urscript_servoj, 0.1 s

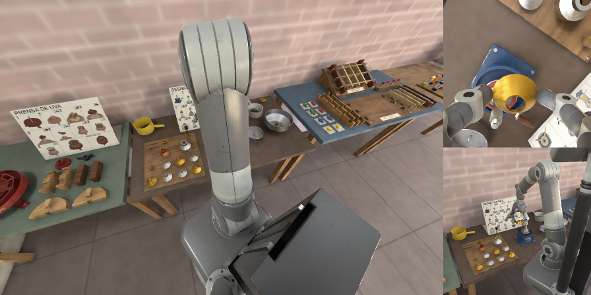R joints 14 14 -19 114 -9 61 -58, 472 -231 205, 3 1 -100, 99 10 3, 52, tips 0 -41 176, 30 101 174, 0 34 178, -30 98 176. Torso joints 700. Base. Camera -4 108 792, 45 -39 -80, -65 -76 0
servoj([0.2373, 0.2423, -0.3246, 1.9829, -0.1562, 1.0628, -1.0208])
rq_move(167)
set_thumb([0.000, -0.041, 0.176])
set_index([0.030, 0.101, 0.174])
set_middle([0.000, 0.034, 0.178])
set_ring([-0.030, 0.098, 0.176])
set_torso([0.700])
set_base([0.000, 0.000, 0.0000])

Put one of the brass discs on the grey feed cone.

servoj([0.3060, 0.2698, -0.3465, 1.9484, -0.1490, 1.0781, -1.1168])
rq_move(192)
set_thumb([0.000, -0.036, 0.175])
set_middle([0.000, 0.025, 0.176])
set_base([0.000, 0.000, -0.0001])
